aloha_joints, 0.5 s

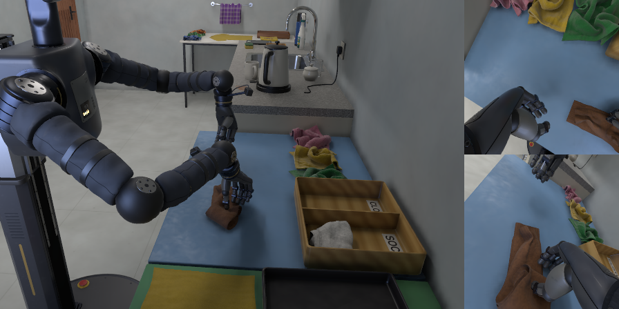R joints 59 27 -77 90 63 -57 2, 527 -16 29, -7 -9 -99, 51 85 -11, 35, tips 15 22 124, 21 72 125, 4 72 125, -12 73 121, -27 74 110. L joints 54 49 -52 102 73 -96 101, 501 209 127, -30 -61 -74, -45 -59 67, 14, tips 15 -32 124, 21 -61 125, 4 -62 125, -12 -62 121, -28 -64 109. Torso joints 685. Base. Camera 500 -1004 670, 2 90 -43, 100 -2 2
[0.936, 0.858, -0.913, 1.772, 1.274, -1.671, 1.756, 0.15, 0.015, -0.032, 0.124, 0.021, -0.061, 0.125, 0.004, -0.062, 0.125, -0.012, -0.062, 0.121, -0.028, -0.064, 0.109, 1.036, 0.468, -1.351, 1.573, 1.092, -1.001, 0.033, 0.37, 0.015, 0.022, 0.124, 0.021, 0.072, 0.125, 0.004, 0.072, 0.125, -0.012, 0.073, 0.121, -0.027, 0.074, 0.110, 0.685, 0.000, 0.000, 0.000]

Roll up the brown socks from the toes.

[0.936, 0.858, -0.913, 1.772, 1.273, -1.671, 1.757, 0.14, 0.015, -0.032, 0.124, 0.021, -0.061, 0.125, 0.004, -0.061, 0.125, -0.012, -0.062, 0.121, -0.027, -0.064, 0.109, 0.978, 0.572, -1.307, 1.694, 1.034, -0.839, 0.097, 0.47, 0.015, 0.015, 0.124, 0.021, 0.076, 0.125, 0.004, 0.076, 0.125, -0.012, 0.077, 0.121, -0.027, 0.079, 0.110, 0.685, 0.000, 0.000, 0.000]
